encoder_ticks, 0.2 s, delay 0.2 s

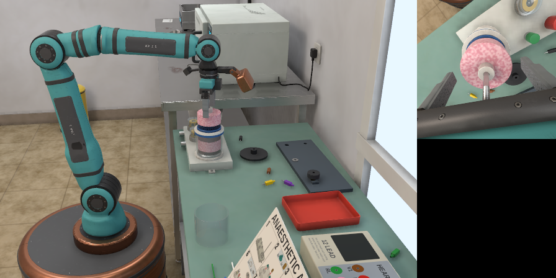R joints -5 -16 110 0 86 10, 492 38 223, 0 0 -100, 9 100 0, 110. Base. Camera 685 -1605 849, -11 90 -41, 99 11 -1
1992,1868,3303,2050,3021,2160,110,0,0,2048

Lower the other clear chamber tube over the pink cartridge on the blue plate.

1996,1869,3277,2050,3045,2156,110,0,0,2048
